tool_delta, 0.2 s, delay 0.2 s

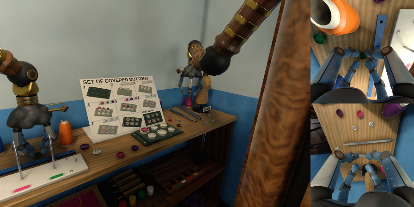R 232 232 1025, 0 100 0, 23 0 97, 36, tips 0 -28 179, 28 0 179, 0 28 179, -28 0 179. L -430 362 538, 0 100 0, 99 0 -11, 33, tips 0 27 177, 26 0 176, 0 -26 176, -26 0 176. Base. Camera 392, 1 29 96, 100 -4 0

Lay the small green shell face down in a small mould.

R499500500500500500501t500500500i500500500m500500500r500500500 L500500513500500500490t500492497i488500496m500512496r512500496 B500500500
